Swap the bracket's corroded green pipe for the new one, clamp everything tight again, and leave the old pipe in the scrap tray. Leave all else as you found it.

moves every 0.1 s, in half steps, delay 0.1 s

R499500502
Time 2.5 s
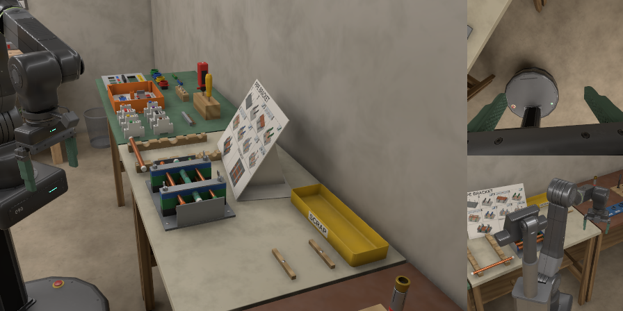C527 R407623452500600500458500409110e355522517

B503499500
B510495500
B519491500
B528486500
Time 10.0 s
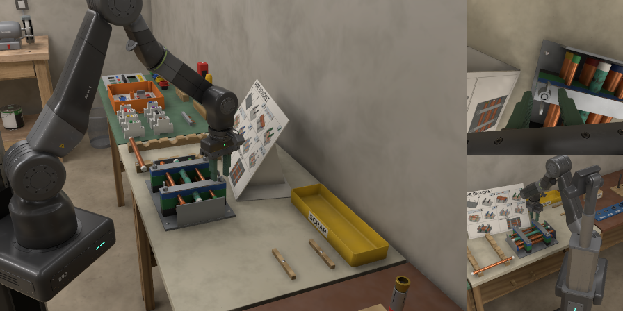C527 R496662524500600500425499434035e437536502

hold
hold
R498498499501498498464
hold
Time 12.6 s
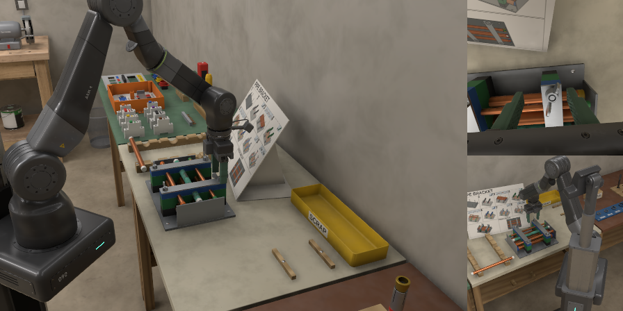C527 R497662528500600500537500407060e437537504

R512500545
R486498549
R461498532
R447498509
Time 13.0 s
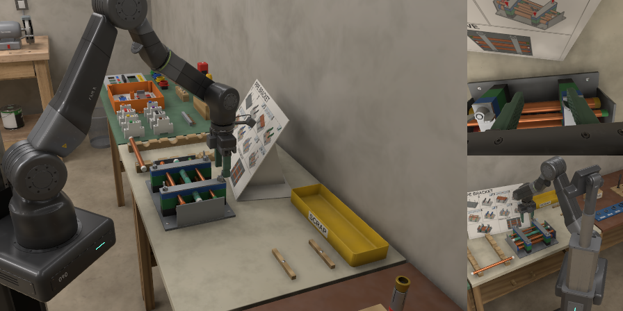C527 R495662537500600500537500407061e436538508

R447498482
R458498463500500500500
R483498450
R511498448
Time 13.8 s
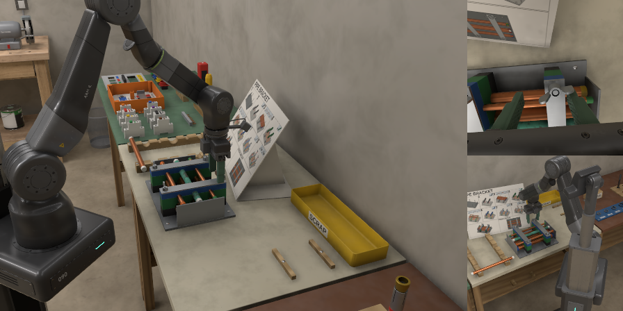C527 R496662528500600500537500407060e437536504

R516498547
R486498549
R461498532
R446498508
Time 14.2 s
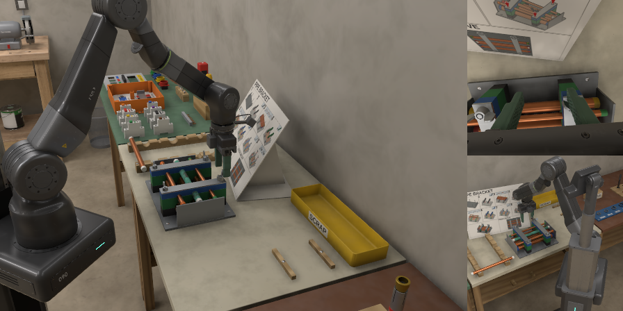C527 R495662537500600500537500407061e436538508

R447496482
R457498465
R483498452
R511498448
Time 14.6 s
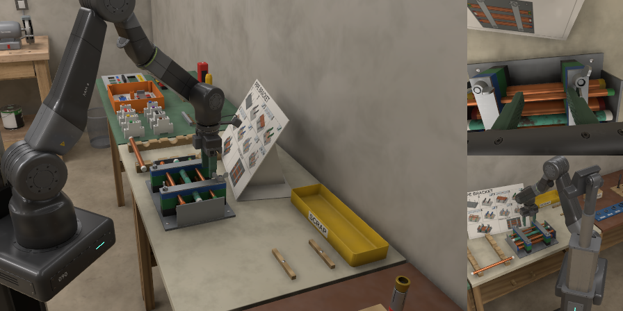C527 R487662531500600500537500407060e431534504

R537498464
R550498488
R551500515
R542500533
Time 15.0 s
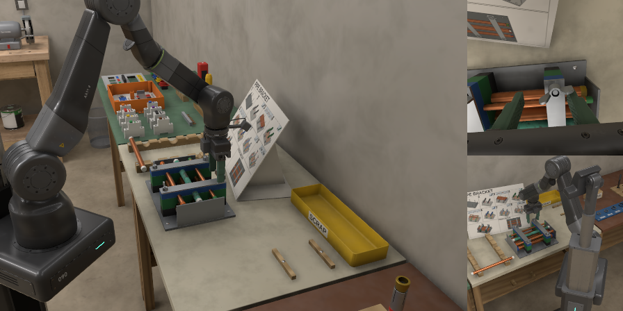C527 R495662527500600500537500407060e435535503

R514498546
R484498548
R461498532
R447498510
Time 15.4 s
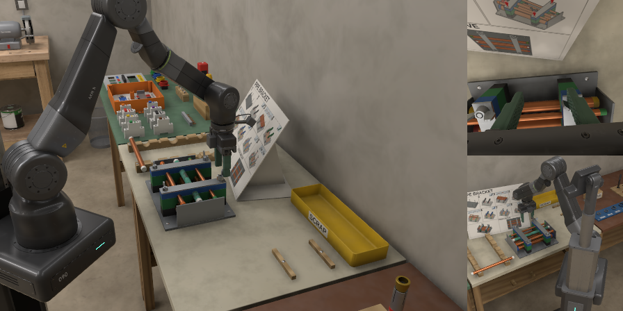C527 R495662537500600500537500407061e436538508

R446498484
R457498465
R482498450
R511498448
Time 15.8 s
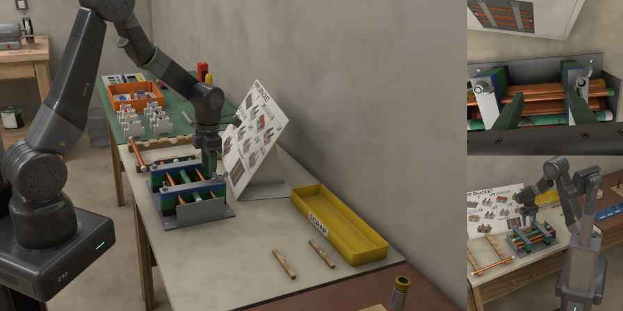C527 R487662532500600500537500407060e431534506

R536498466
R550498488
R551500513
R542500533
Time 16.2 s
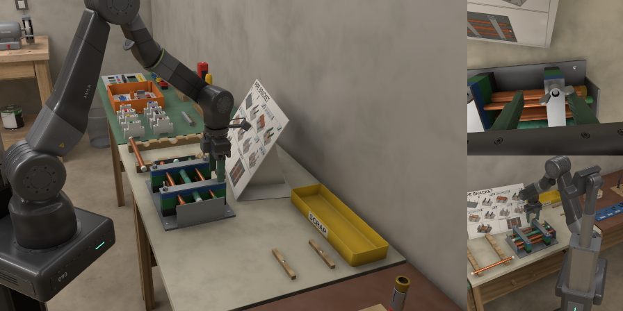C527 R496662528500600500537500407060e437536504

R514498546
R484498548
R461496532
R447498509
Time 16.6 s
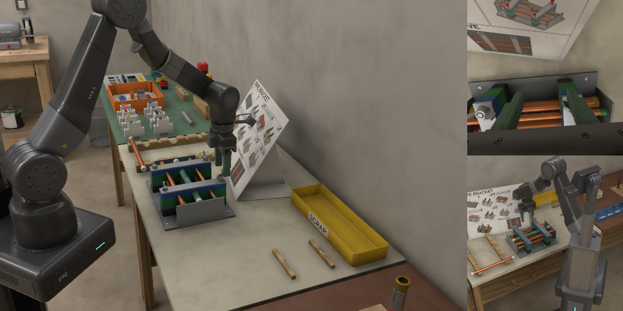C527 R497662536500600500537500407061e437538508

R446498484
R455498464
R481498451
R511498448
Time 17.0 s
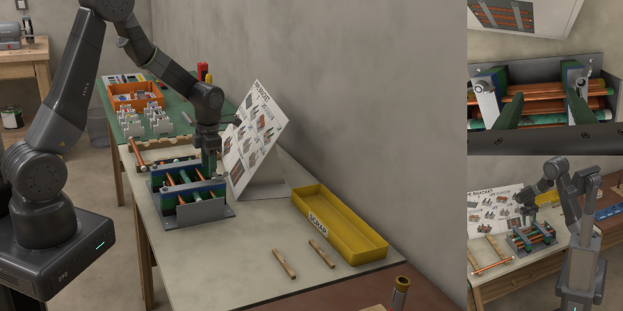C527 R487661532500600500537500407060e431534506

R537500464
R550500488
R551498515
R539498525
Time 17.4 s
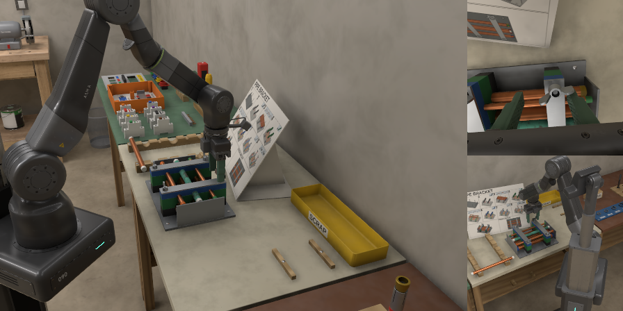C527 R497661528500600500537500407060e437536504

R510500493
R483500457
R480498462
hold
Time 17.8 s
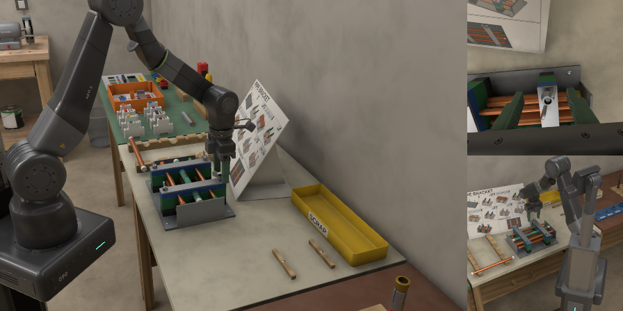C527 R496661524500600500537500407060e436535502

hold
R500500500500500500460
R499498497500500500460
R499498497500500500460
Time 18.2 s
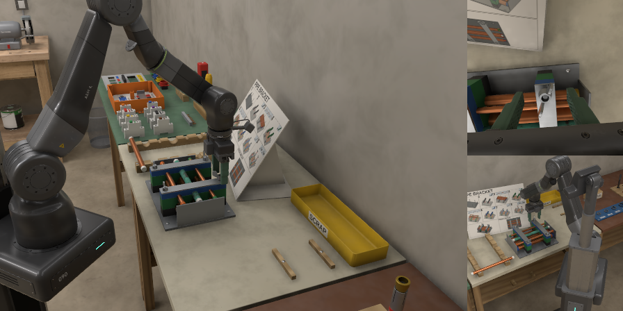C527 R496662524500600500537500407060e437535502

hold
R498498499500500500460
hold
hold
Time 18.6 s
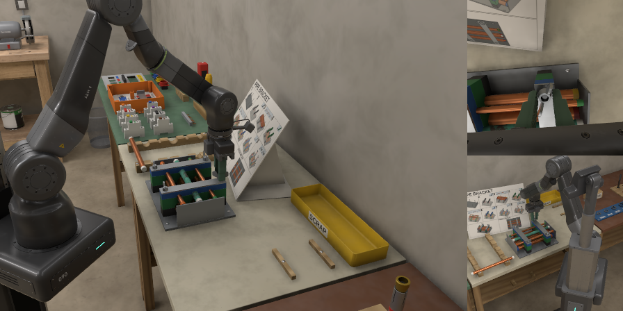C527 R496661524500600500537500407020e437535502

hold
hold
R499496497
R499492497
hold
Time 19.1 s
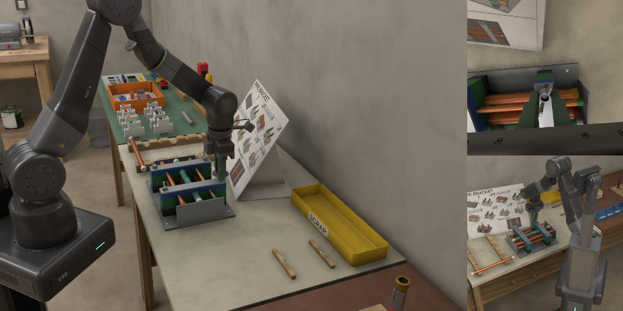C527 R496661524500600500537500407017e436535502

hold
hold
R503486495
R508476488
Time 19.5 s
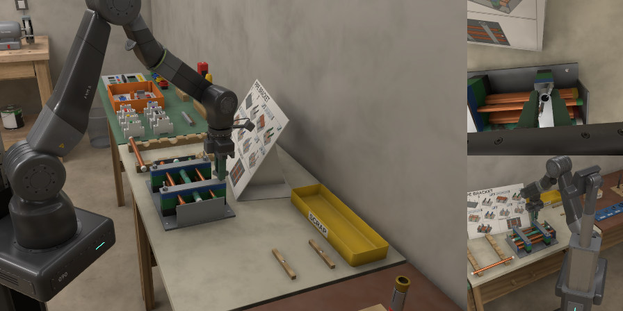C527 R497660523500600500537500407017e436534501

R523476469
R541484451
R556492436
R562500429
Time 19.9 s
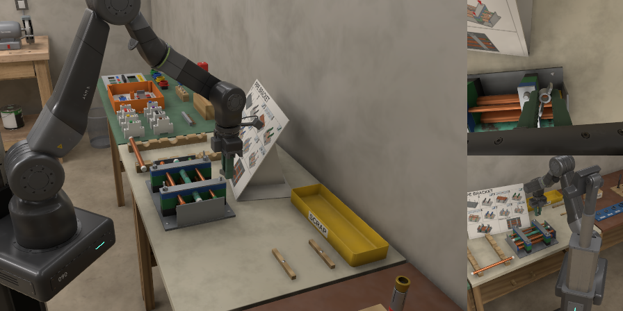C527 R505656514500600500537500407017e439535496

R561514431
R553528439
R540546452
R527564466
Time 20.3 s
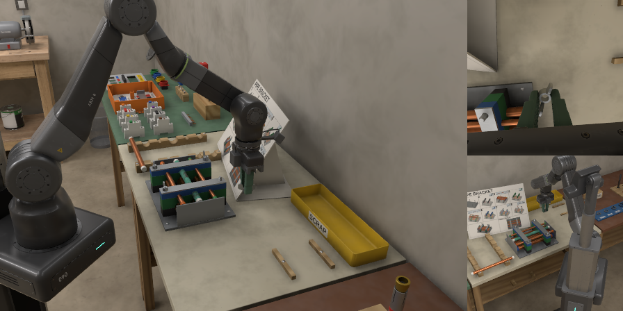C527 R517663500499600500537500407017e450540492

R515578483
R504582491
R499568497
R498550499
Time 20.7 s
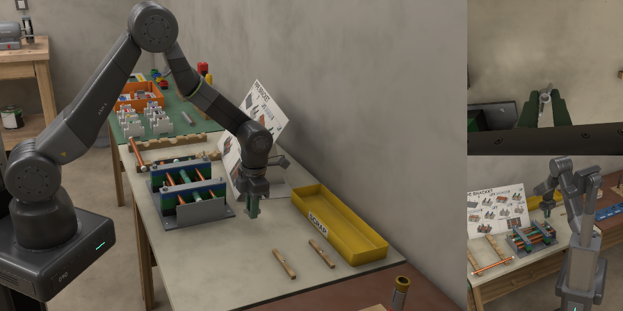C527 R519680498500600500537500407017e460549494

R496532500
R496518500
R498508499
R498502499500500500519
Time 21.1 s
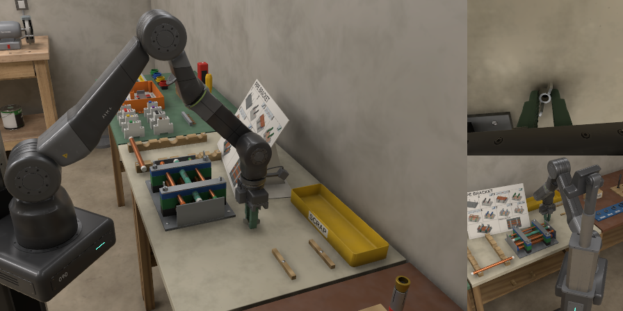C527 R519685498500600500537500407017e463552495

R498500499
hold
hold
hold
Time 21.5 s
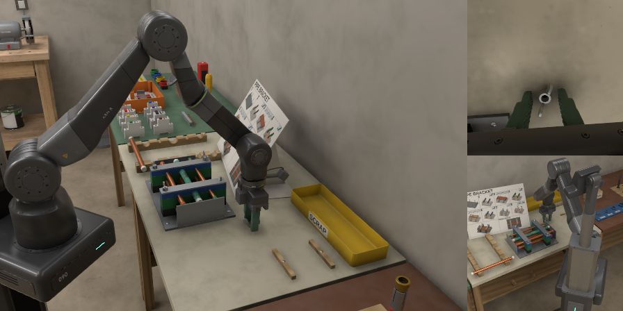C527 R519685498500600500537500407036e463553495

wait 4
R497496501
hold
hold
hold
R496486498
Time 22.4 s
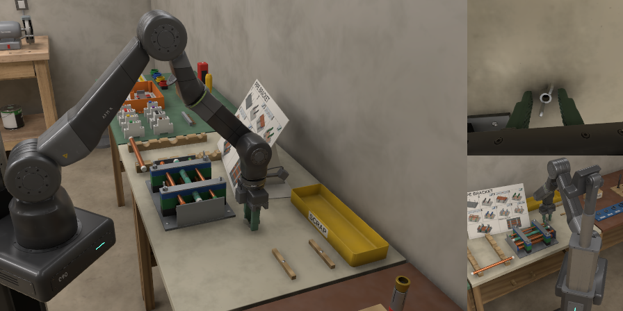C527 R519685498500600500537500407036e463552495

R496468498
R498442499
R496422498500502500500
R489408499500514500500
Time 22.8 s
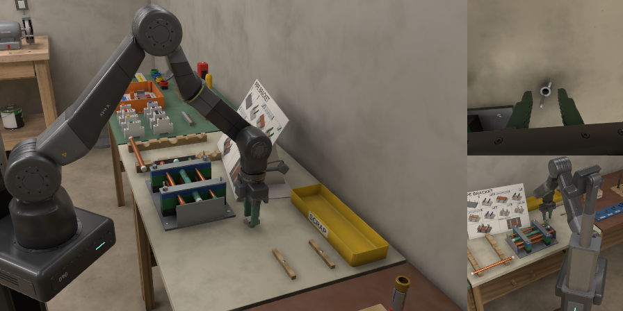C527 R519676498500600500537500407036e457546493

R481406502500530500500
R464420505500546500500
R444438507500556500500
R422460512500560500500
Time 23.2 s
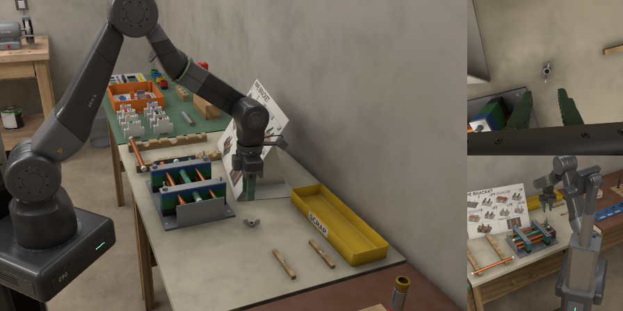C527 R513658499500600500510500401036e443535490

R405478515500562500500
R396492516500562500500
R394498515500562500500
R396498516502562501500
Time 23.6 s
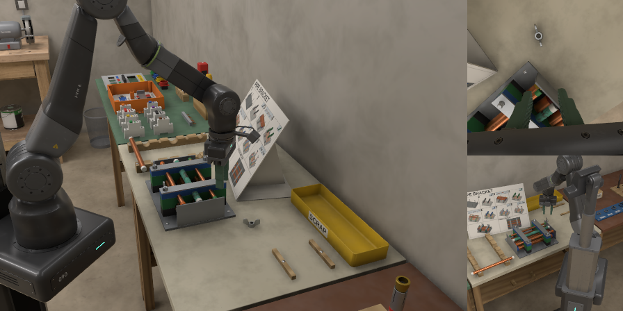C527 R492653503501600499464500407036e427527489

R396498516502560501500
R396502516502550501500
R398506515499538502500
R415516511499520502500
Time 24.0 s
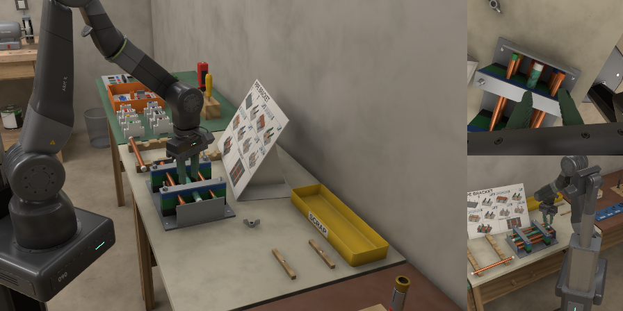C527 R469654507501600500429500429036e413523487

R437524508502506501500
R463532505
R484534501
R496526498
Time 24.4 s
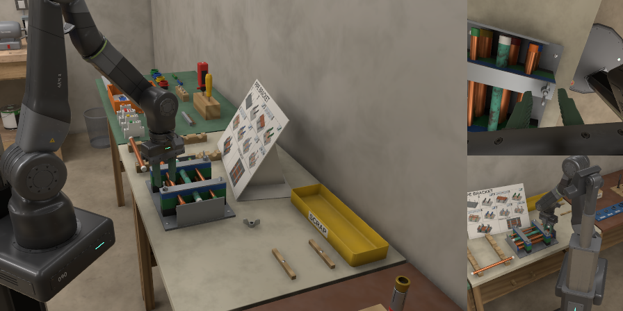C527 R457660508500600500425500433036e413523490

R501514498500500500464
R501506498
hold
hold
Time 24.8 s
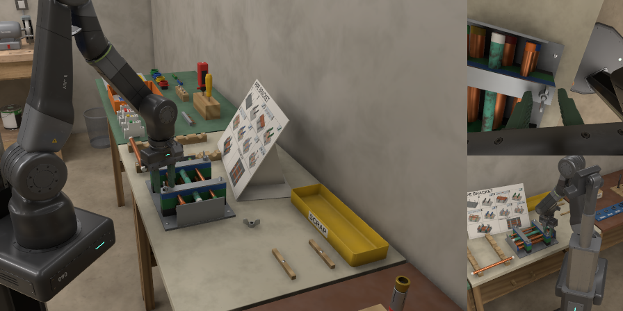C527 R457663508500600500425500433027e414524491

hold
hold
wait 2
R497498497499456502500
R497498497499410502500
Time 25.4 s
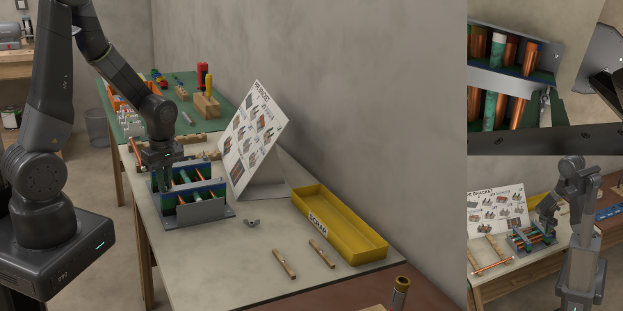C527 R458663509500600500429500430013e414524491

R497500497500394500500
R497500497500392500500
R497500497500392500500
R497500497500400500539
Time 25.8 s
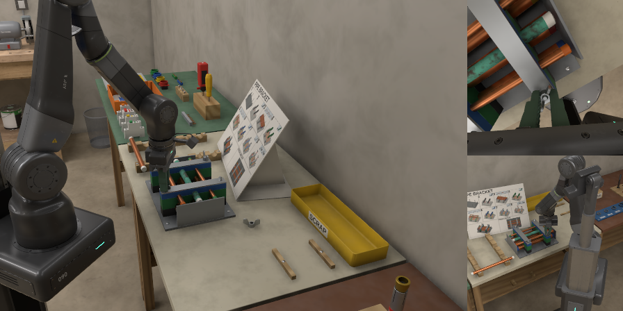C527 R458663509500600500510500401013e414524491

R497500497500438500500
hold
hold
hold
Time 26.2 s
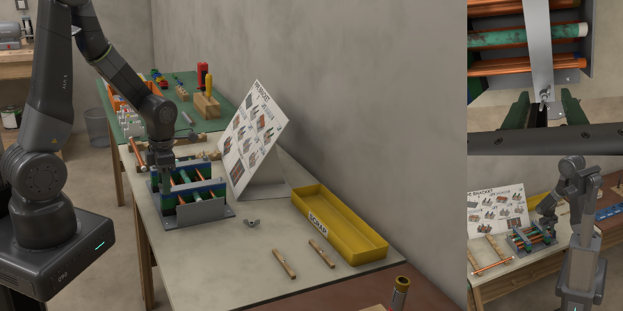C527 R457663508500600500537500407052e414524491

hold
R499498502
R496498509
R495496520
R510496527
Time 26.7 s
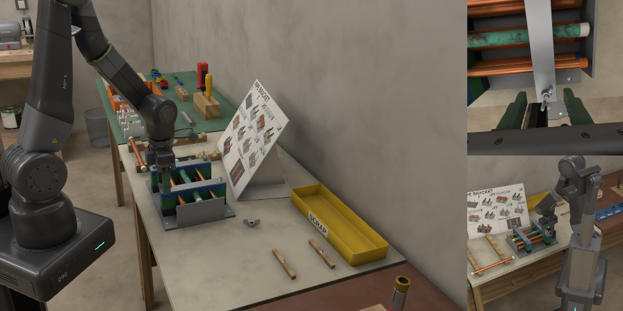C527 R457663509500600500537500407052e414524492

R522498532
R511500538
R490500541
R469498528
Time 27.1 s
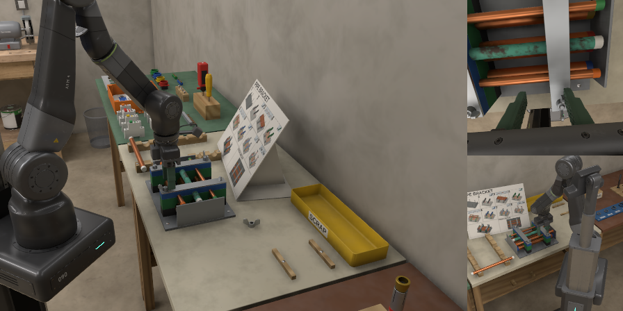C527 R460662517500600500536500407053e415525495

R453498507
R452498484
R461500466
R484500457
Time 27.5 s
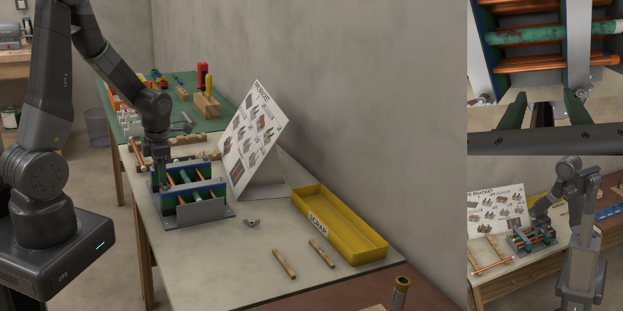C527 R451662518501600500537500407051e410523494

R510498454
R532498469
R544500490
R545500512
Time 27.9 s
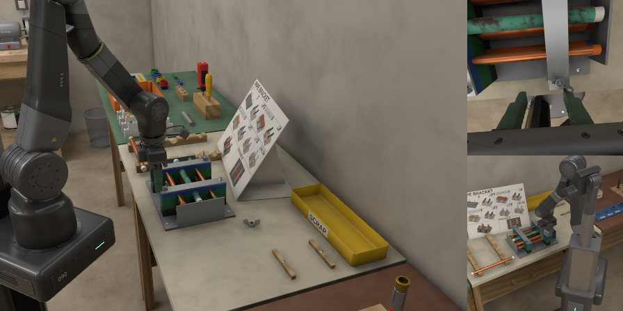C527 R453662511500600501537501407051e411523491

R539500529
R516498541
R490498541
R467498529
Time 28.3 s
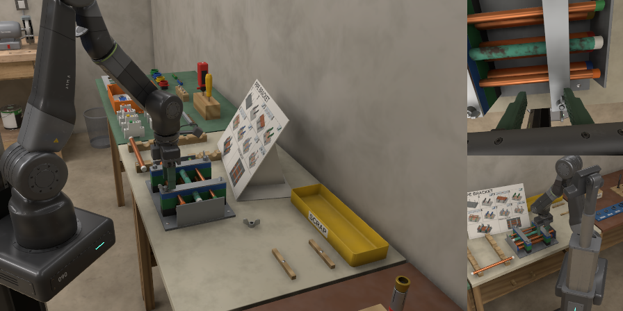C527 R459662518500600500536500407052e415525496

R453498507
R452498484
R461500466
R484500457
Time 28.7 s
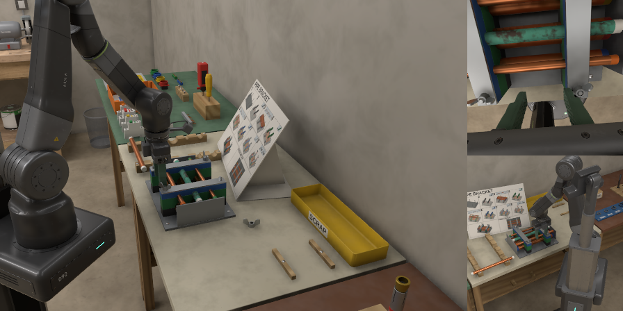C527 R452662519500600500537500407052e410524494

R510498454
R531498470
R544500490
R547500513
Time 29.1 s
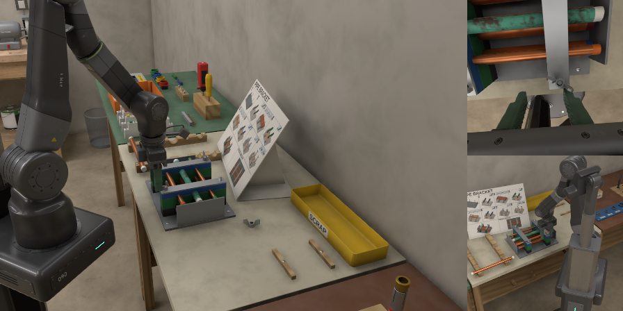C527 R454662511500600501537501407051e412523491

R539498529
R515498540
R490500541
R469498528
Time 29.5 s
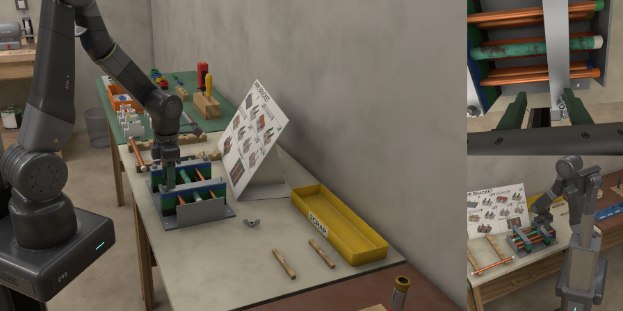C527 R460662517500600500536500407053e415525495

R455498508
R452498484
R460500468
R483500457
